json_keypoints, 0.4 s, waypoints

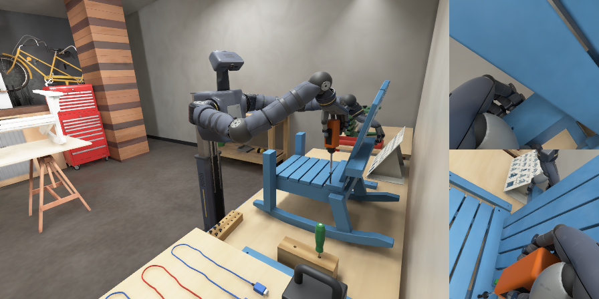R 628 -82 438, 1 -1 -100, 29 96 0, 36, tips 15 21 124, 21 72 126, 4 72 125, -12 72 122, -27 68 109. L 736 241 328, 4 0 -100, -100 8 -4, 43, tips 15 -17 124, 21 -76 126, 3 -76 125, -13 -75 122, -28 -86 110. Base. Camera 825 -991 664, -60 74 -30, 79 61 -7
{"right": {"points": [626.7, -80.8, 557.7, 620.1, -108.3, 437.8, 636.6, -54.8, 437.7], "thumb": [14.7, 21.0, 124.1], "index": [20.8, 72.0, 125.5], "middle": [3.8, 72.1, 124.8], "ring": [-12.3, 72.1, 121.6], "little": [-27.5, 68.0, 109.3]}, "left": {"points": [731.3, 241.4, 448.3, 704.4, 243.9, 327.1, 767.6, 238.5, 329.6], "thumb": [15.2, -17.5, 124.2], "index": [20.8, -76.2, 125.7], "middle": [3.3, -75.6, 124.8], "ring": [-13.0, -74.7, 121.8], "little": [-27.7, -86.4, 110.1]}, "base": [0.0, 0.0, 0.000]}

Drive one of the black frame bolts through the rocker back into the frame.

{"right": {"points": [630.0, -81.3, 570.8, 624.7, -101.9, 450.9, 636.8, -62.4, 450.7], "thumb": [16.5, 51.7, 114.2], "index": [20.6, 54.8, 121.4], "middle": [4.2, 63.1, 122.3], "ring": [-12.1, 68.2, 120.7], "little": [-27.4, 67.9, 109.2]}, "left": {"points": [728.9, 237.1, 451.3, 710.9, 239.4, 330.2, 759.0, 234.5, 332.7], "thumb": [14.3, -60.5, 108.2], "index": [20.6, -47.4, 116.7], "middle": [4.2, -61.8, 119.5], "ring": [-12.1, -66.7, 120.0], "little": [-27.9, -87.8, 109.4]}}
